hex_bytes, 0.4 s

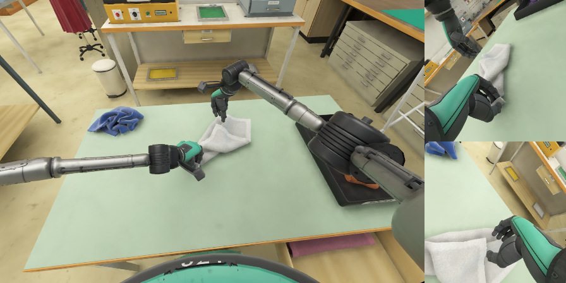R 34 492 522, 10 97 -23, -40 25 88, 36, tips 15 22 124, 21 73 125, 4 72 125, -12 73 122, -28 75 109. L -59 553 337, 4 100 7, -47 8 -88, 9, tips 16 -37 122, 21 -61 124, 4 -63 124, -13 -61 122, -28 -62 109. Base. Head -6 49. Camera 1379, 0 78 62, 100 -1 0

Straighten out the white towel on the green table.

87689C95288380A840A1C8008008008008008008008008008008008008008008007FD809860800800800D787F781C8098007F38078007FF81080080C8007FE81C800800800800800800
